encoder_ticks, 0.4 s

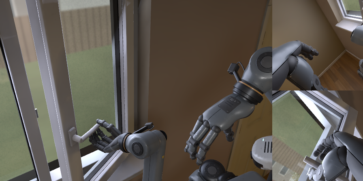R joints 69 2 26 125 113 103 -12, 478 -431 1713, 44 -85 30, 19 -24 -95, 33, tips 17 20 124, 26 69 125, 6 71 124, -15 72 121. L joints 169 38 -83 59 126 -115 65, 299 -54 1871, 0 0 -100, -100 0 0, 96, tips 17 13 122, 29 -106 124, 6 -107 125, -18 -107 121. Torso joints 945. Camera 661 294 2280, -37 -79 -49, -91 42 0
2828,2076,2341,3474,3333,3216,1913,33,17,20,124,26,69,125,6,71,124,-15,72,121,3967,2478,1103,2718,3478,738,2784,96,17,13,122,29,-106,124,6,-107,125,-18,-107,121,945

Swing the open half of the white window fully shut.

2829,2078,2347,3470,3339,3211,1913,18,17,28,124,24,59,125,6,63,124,-14,62,121,3967,2476,1103,2715,3478,738,2784,96,17,13,122,29,-106,124,6,-107,125,-18,-107,121,945
